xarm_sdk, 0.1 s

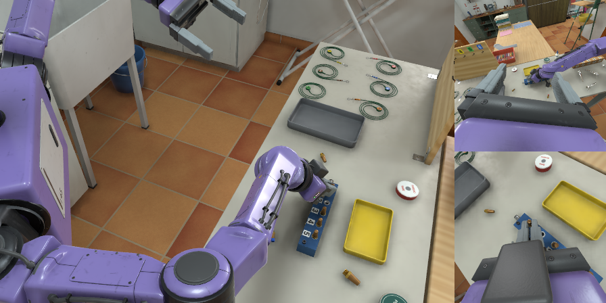R 699 -112 55, 73 11 -68, 14 -99 0, 8. L 493 61 392, 61 -73 -32, -79 -52 -32, 94. Camera 291 -603 786, 21 66 -72, 96 -29 1
right.set_servo_cartesian([698.5, -112.5, 54.6, -179.7, -47.1, 8.0])
right.set_gripper_position(72)
left.set_servo_cartesian([493.0, 60.9, 392.2, -135.2, -63.2, -98.0])
left.set_gripper_position(850)

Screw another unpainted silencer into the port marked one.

right.set_servo_cartesian([699.1, -112.4, 50.9, -179.7, -47.3, 7.9])
right.set_gripper_position(51)
left.set_servo_cartesian([493.1, 60.6, 392.3, -135.2, -63.2, -97.9])
